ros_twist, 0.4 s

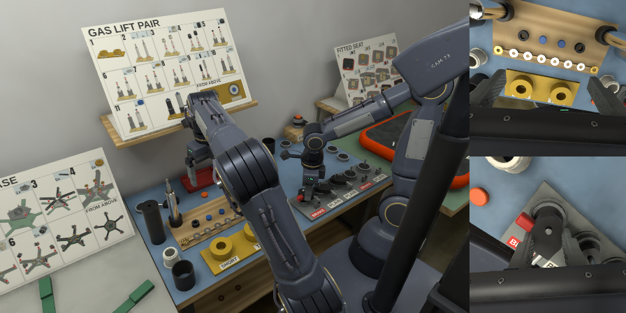R 323 -125 815, 0 0 -100, 62 -79 0, 35. L 474 161 963, 0 0 -100, 0 -100 0, 110. Base. Camera -136 539 1507, 65 -51 -56, -63 -77 -4

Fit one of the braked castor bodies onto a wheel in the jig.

right_twist: {linear: {x: -0.001, y: -0.001, z: -0.032}, angular: {x: 0.02, y: -0.02, z: 0.00}}
right_gripper: {position: 0.048}
left_twist: {linear: {x: 0.000, y: 0.000, z: 0.000}, angular: {x: 0.00, y: 0.00, z: 0.00}}
left_gripper: {position: 0.110}
cmd_vel: {linear: {x: 0.000, y: 0.000}, angular: {z: 0.000}}
